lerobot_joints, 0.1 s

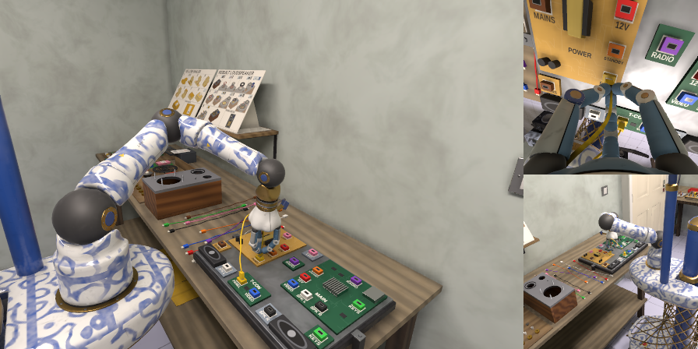R joints -44 65 -79 114 76 79 41, 478 -38 96, 3 16 -99, -30 -94 -16, 1, tips 0 -9 147, 8 5 147, -6 4 146. Torso joints 565. Base. Camera 17 -637 588, 57 75 -33, 80 -60 2
{"j1.pos": -43.6, "j2.pos": 65.4, "j3.pos": -79.1, "j4.pos": 114.2, "j5.pos": 76.5, "j6.pos": 78.8, "j7.pos": 41.0, "grip.pos": 1, "thumb_x.pos": 0.0, "thumb_y.pos": -8.6, "thumb_z.pos": 146.6, "index_x.pos": 8.3, "index_y.pos": 5.5, "index_z.pos": 147.2, "middle_x.pos": -6.5, "middle_y.pos": 4.1, "middle_z.pos": 145.9, "t1.pos": 564.8, "forward.pos": 0.0, "left.pos": 0.0, "turn_left.pos": 0.0}

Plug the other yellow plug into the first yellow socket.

{"j1.pos": -48.5, "j2.pos": 67.6, "j3.pos": -80.9, "j4.pos": 114.2, "j5.pos": 74.8, "j6.pos": 75.8, "j7.pos": 44.5, "grip.pos": 0, "thumb_x.pos": 0.0, "thumb_y.pos": -5.0, "thumb_z.pos": 144.9, "index_x.pos": 7.1, "index_y.pos": 4.2, "index_z.pos": 146.3, "middle_x.pos": -5.1, "middle_y.pos": 2.6, "middle_z.pos": 145.8, "t1.pos": 564.6, "forward.pos": -0.1, "left.pos": 0.0, "turn_left.pos": 0.0}
